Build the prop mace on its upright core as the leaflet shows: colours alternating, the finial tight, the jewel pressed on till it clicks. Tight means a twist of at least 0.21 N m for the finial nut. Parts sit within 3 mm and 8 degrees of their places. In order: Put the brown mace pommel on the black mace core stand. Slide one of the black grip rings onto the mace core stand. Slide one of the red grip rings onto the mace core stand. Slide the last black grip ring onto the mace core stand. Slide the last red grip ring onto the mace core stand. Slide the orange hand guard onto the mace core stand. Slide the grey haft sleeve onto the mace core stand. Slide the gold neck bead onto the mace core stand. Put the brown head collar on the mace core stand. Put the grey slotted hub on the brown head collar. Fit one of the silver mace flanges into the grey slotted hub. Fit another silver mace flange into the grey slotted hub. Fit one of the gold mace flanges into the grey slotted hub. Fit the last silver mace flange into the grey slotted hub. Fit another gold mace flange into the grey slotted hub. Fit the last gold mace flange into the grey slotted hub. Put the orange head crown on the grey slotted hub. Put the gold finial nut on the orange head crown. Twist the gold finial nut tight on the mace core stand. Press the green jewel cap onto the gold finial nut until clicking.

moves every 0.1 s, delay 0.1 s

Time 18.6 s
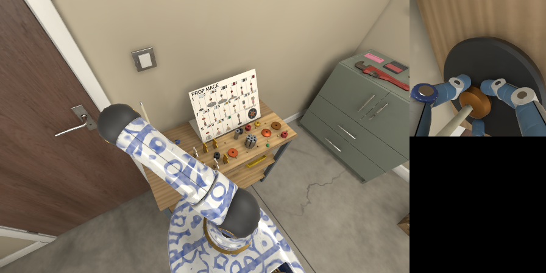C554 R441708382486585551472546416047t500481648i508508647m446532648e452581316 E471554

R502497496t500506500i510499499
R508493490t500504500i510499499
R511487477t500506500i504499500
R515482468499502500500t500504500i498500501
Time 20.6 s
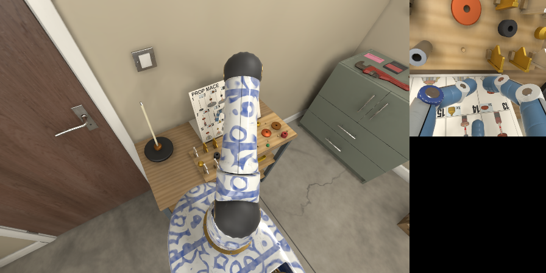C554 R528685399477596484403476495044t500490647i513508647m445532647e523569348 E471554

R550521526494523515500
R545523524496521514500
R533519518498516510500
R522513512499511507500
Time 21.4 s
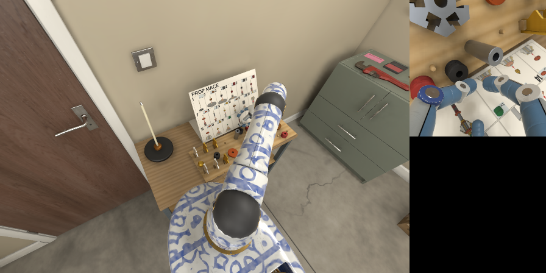C554 R551696413448585489418454535044t500490647i513508647m445532647e552605355 E471554

Ri495497500m506496500
hold
hold
hold
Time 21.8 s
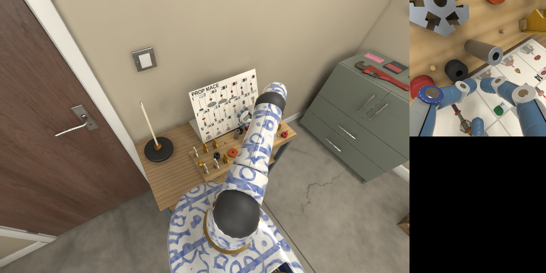C554 R551696413448585489418454535037t500490647i510506647m450529647e552604355 E471554

hold
Rm501500500
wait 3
R502505492
R505511485
R505517485
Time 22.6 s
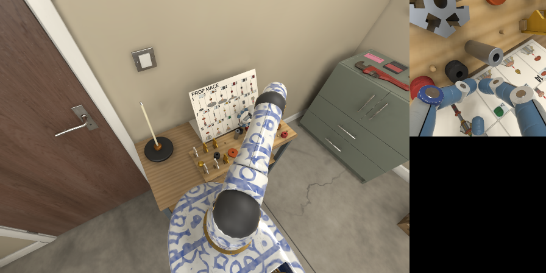C554 R551697411448585489418454535035t500490647i508505646m451528647e552603355 E471554

R503522490
R501525495
R501524499
R500517502
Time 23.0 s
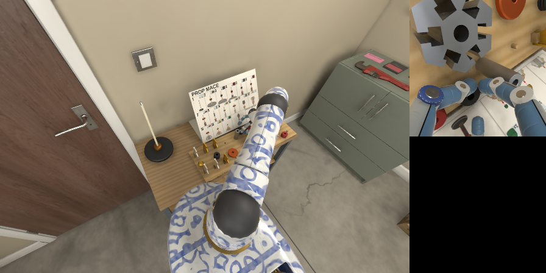C554 R553705407448585489418454535035t500490647i508505646m451528647e554606354 E471554

R499510504
R499504504501501500500
hold
R500500500
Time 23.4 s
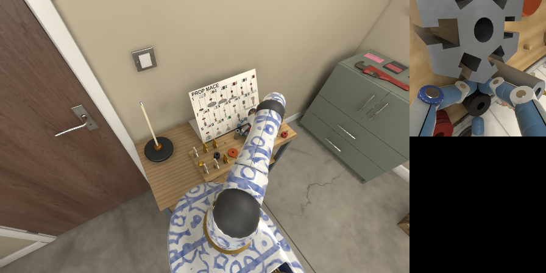C554 R553711408448585490418454535035t500490647i508505646m451528647e554612355 E471554

hold
Rm508495500
Rm514492500
Rm513492500
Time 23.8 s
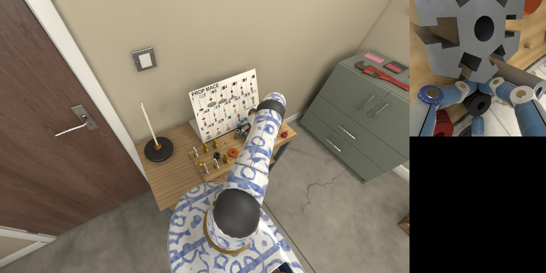C554 R553711408448585490418454535032t500490647i508505647m455526647e554612355 E471554

Rm512493500
Rm511493500
Rm511494500
Rt500501500i499501500m511493499
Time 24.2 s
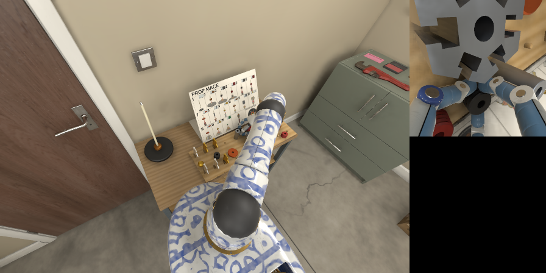C554 R553711408448585490418454535024t500489647i509504647m466520648e554612355 E471554

Rt500502500i498502500m511493499
Rt500503499i496503499
Rt500504499i495504499
Rt500505498i493504498
hold
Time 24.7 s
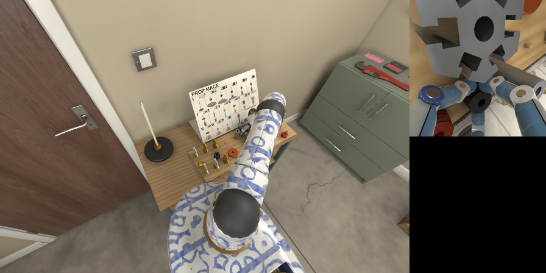C554 R553711408448585490418454535024t500490647i510505647m467520649e554612355 E471554

hold
R500489500
R500476500
R498459500
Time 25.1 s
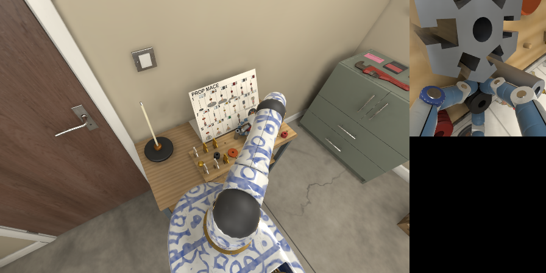C554 R553709408448585490418454535024t500491647i509507647m466520649e554610354 E471554

R494449501e489459498
R482445502
R468447503499501500500
R457451504
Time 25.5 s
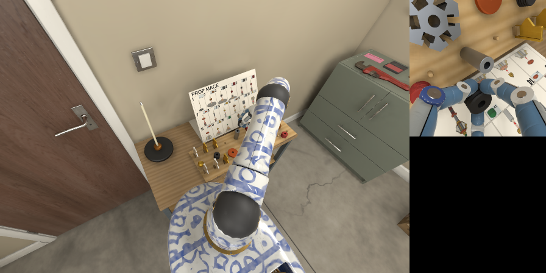C554 R549689408448585491418454535024t500491647i509507647m466520649e550593353 E471554

R452455505499501500500
R450458503499502501500
R448459501500502501500
R448461498
